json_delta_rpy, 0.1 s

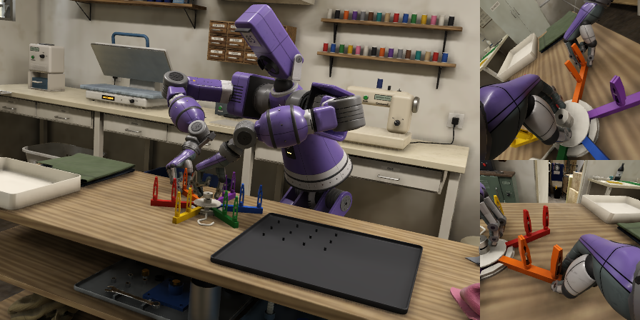R 511 2 16, 4 45 -89, 100 -10 0, 2, tips 15 34 124, 16 58 125, 6 44 67, -10 36 61. L 529 168 51, -1 1 -100, -56 83 2, 35, tips 15 -22 124, 24 -72 126, 7 -71 125, -10 -40 66. Base. Camera 1404 1348 489, -63 -75 -22, -78 62 9

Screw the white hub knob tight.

{"right": {"grip": 0.00}, "left": {"position": {"x": 0.3, "y": -1.1, "z": -0.4}, "rotation": {"roll": -0.3, "pitch": 0.0, "yaw": 6.6}}}
